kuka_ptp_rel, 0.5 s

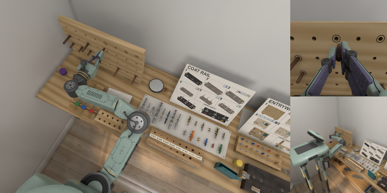R joints 14 115 -88 108 -151 93 96, 804 322 314, 100 1 -6, 1 -100 0, 8. Torso joints 557. Base. Camera 358 -109 1100, 39 12 -92, 43 -90 7

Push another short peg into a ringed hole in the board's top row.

PTP_REL {A1 -1.31, A2 0.11, A3 -1.82, A4 -1.67, A5 -2.94, A6 -0.31, A7 0.55}
GRIP(0.0)
